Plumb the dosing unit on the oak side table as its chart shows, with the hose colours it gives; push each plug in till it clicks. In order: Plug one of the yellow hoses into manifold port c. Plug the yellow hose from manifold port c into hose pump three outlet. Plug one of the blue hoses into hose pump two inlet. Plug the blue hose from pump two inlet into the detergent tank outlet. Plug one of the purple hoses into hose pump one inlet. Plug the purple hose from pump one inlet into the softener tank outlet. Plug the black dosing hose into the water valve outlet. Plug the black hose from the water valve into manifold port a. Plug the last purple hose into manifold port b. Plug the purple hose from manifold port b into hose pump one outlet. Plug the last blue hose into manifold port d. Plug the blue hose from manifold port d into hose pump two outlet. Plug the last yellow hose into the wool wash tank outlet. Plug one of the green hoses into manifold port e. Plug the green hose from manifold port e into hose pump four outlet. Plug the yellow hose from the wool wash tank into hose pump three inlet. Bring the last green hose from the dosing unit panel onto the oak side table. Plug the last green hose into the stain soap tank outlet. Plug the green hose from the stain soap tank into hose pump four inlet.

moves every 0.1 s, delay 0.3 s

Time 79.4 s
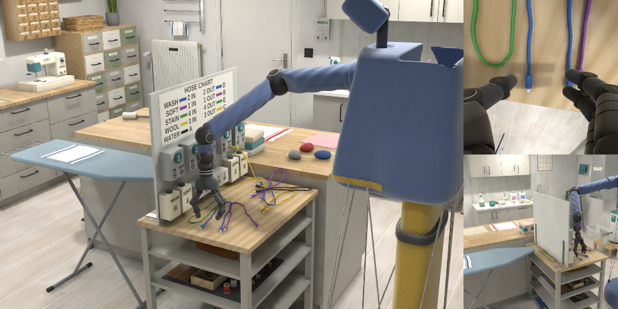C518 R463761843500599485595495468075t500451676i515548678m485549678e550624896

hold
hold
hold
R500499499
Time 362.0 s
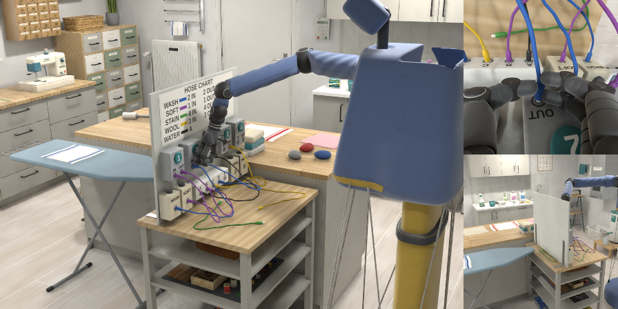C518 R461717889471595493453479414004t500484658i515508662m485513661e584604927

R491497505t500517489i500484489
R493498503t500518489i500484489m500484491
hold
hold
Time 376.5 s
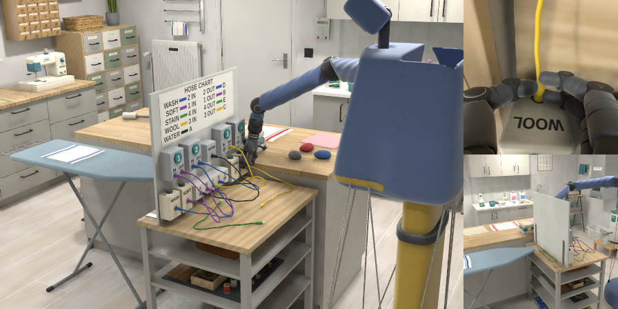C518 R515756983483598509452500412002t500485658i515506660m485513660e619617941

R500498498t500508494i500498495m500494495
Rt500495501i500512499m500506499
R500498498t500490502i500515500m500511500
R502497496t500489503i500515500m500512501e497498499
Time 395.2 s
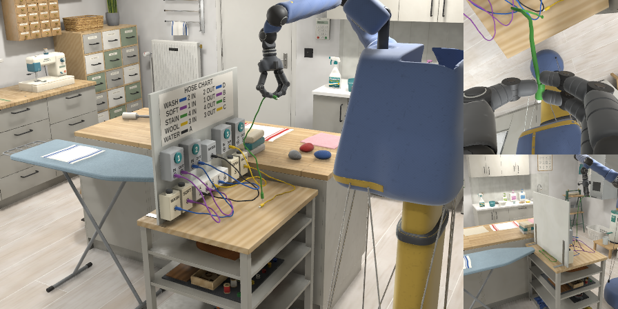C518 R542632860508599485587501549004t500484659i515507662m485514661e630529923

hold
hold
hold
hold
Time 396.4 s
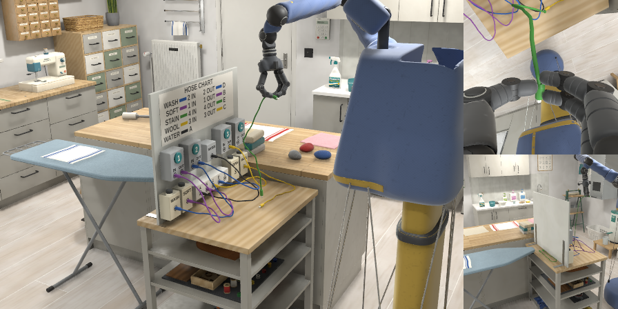C518 R542632860508599485587501549004t500484659i515507662m485514661e630529923

hold
hold
hold
hold
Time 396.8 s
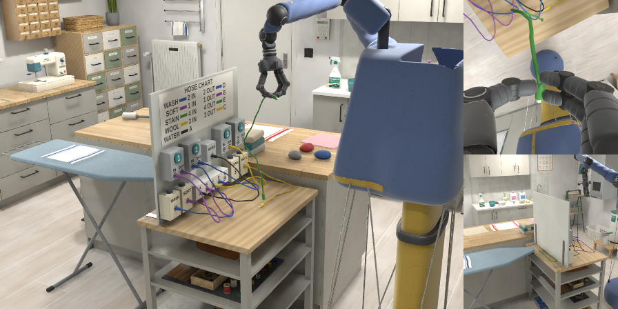C518 R542632860508599485587501549004t500484659i515507662m485514661e630529923

hold
hold
hold
hold
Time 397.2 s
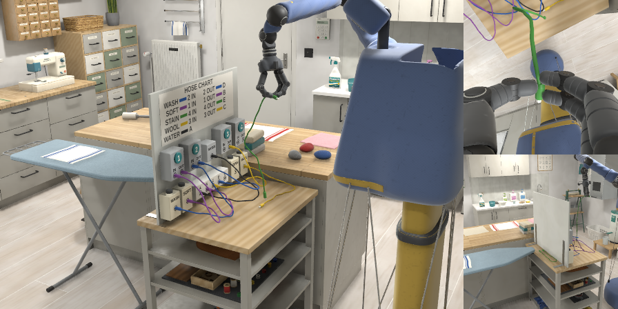C518 R542632860508599485587501549004t500484659i515507662m485514661e630529923

hold
R503501509498506500500
R506505521496512499500
R510509534493518499500
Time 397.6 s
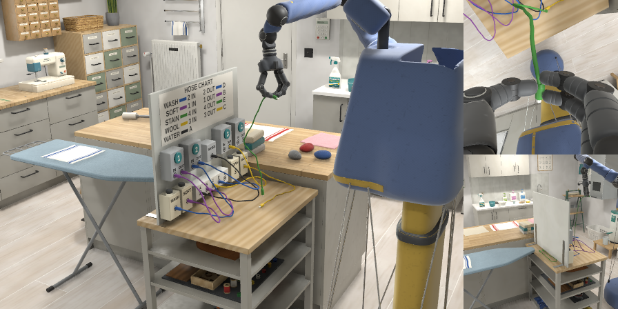C518 R542632860508599485587501549004t500484659i515507662m485514661e630529923

R512511541492522500500e545535523
R514512545492524500500m500492496e549537521
R513512543492524499500t500509495i500491494e548539519
R512514542492524500500t500510495i500490494m500491495e547541516
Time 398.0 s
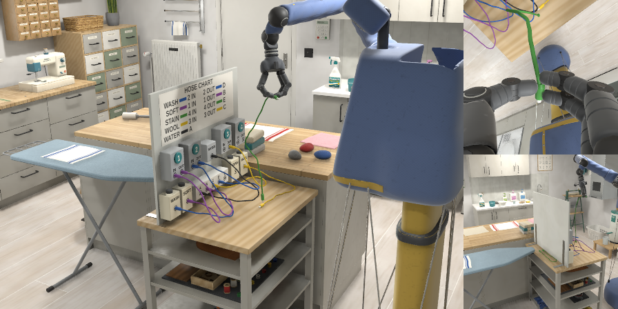C518 R545636873504596474597503526004t500484659i515507662m485514661e645540932

R511517542493524500500m500490495e547540513
R512521542494525501500e549542510
R512524541495525502500e548541506
R512528540496525502500
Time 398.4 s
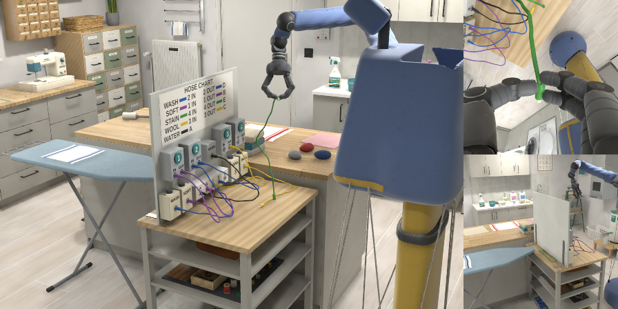C518 R550642893493592462599504490003t500484659i515507662m485514661e665557939

R511531539497526503500
R510533538499526503500
R510535537499526503500
R509535535499526504500
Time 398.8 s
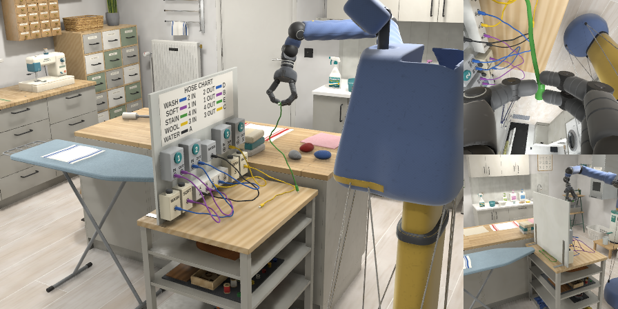C518 R554653909478589460591503458003t500484659i515507662m485514661e680570941

R509536535500526504500
R506534534501526502500
R502531533501526501500
R496528531501526499500e505506498
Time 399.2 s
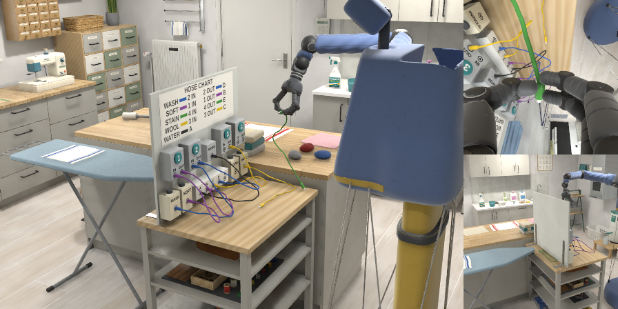C518 R558671928459586471564505424003t500484659i515507662m485514661e701590939

R491525528502526497500
R485520525503526494500
R481518522503525492500e466492511
R477515521503525492500e454496513
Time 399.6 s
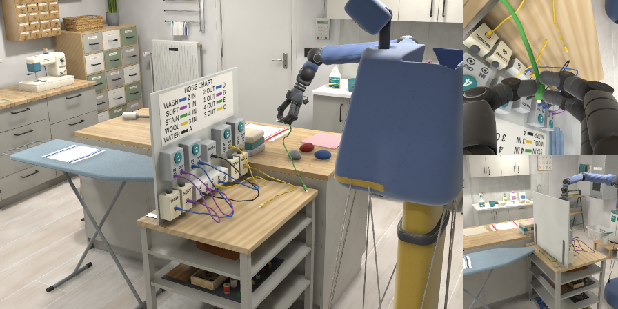C518 R557684943453587488531504405003t500484659i515507662m485514661e703593938

R476515520502525491500
R474516520502526490500
R473518519503525489500
R472515520503524490500
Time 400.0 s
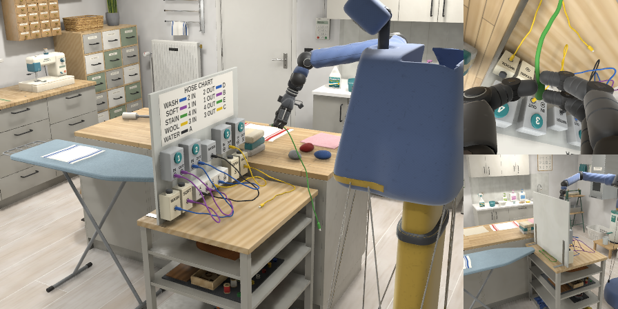C518 R549692954463593505496504400003t500484659i515507662m485514661e686589943

R471518521502523490500e425491503
R471525523502519491500e424495499
R470530525502515493500
R471529522502509496500
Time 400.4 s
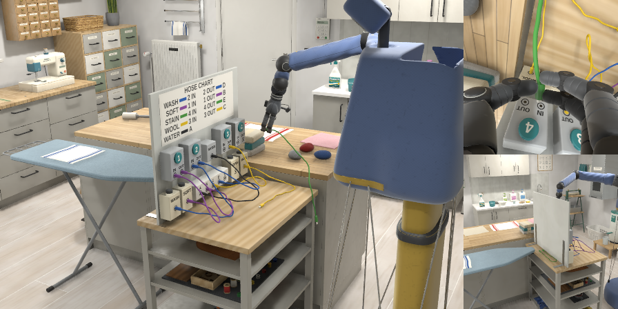C518 R538701964481597517462508408003t500484659i515507662m485514661e657585946

R474525517502505498500
R478518512
R482513508501500500500
R489505504
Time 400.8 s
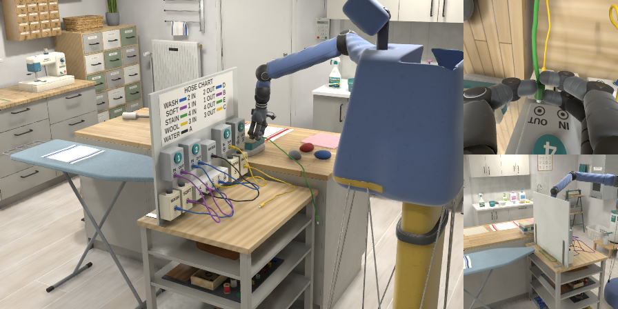C518 R526714974491598520448513415003t500484659i515507662m485514661e633588944

Rt500509495i500491494m500491495
R499498498t500508496i500492494m500492496
R500498498i500492495
hold
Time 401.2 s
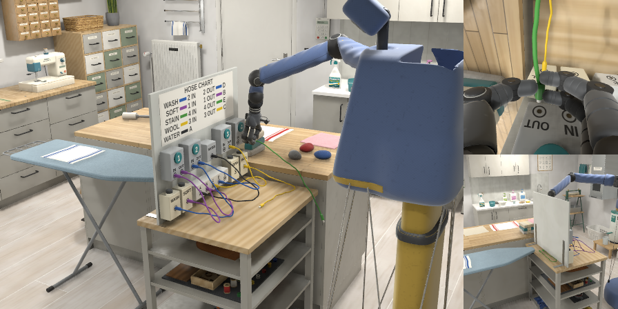C518 R521718977491598520448513416003t500484659i515507662m485514661e627591943

hold
hold
hold
hold
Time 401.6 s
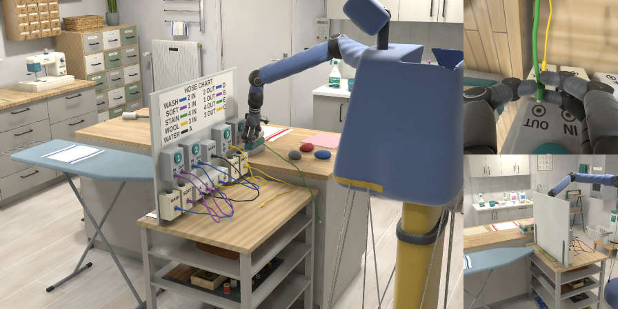C518 R521718977491597521448513416003t500484659i515507662m485514661e627591943

hold
hold
hold
hold
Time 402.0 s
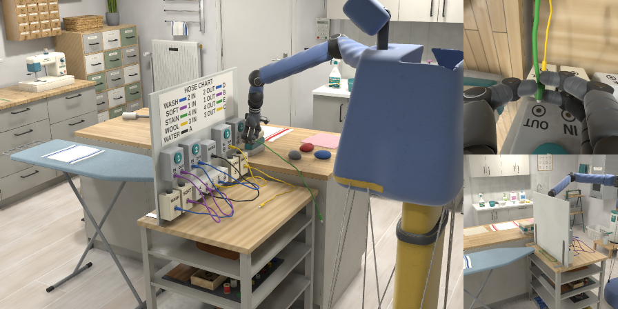C518 R521718977491597521448513416003t500484659i515507662m485514661e627591943

hold
hold
hold
hold
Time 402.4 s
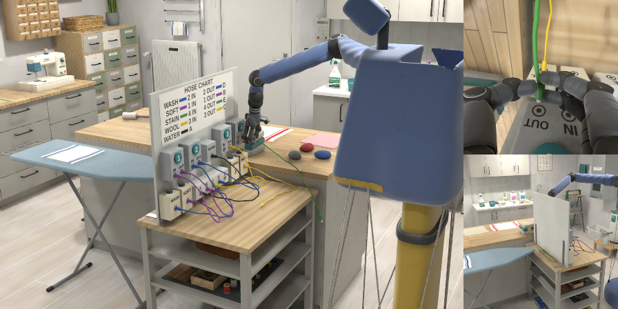C518 R521718977491597521448513416003t500484659i515507662m485514661e627591943

hold
hold
hold
hold
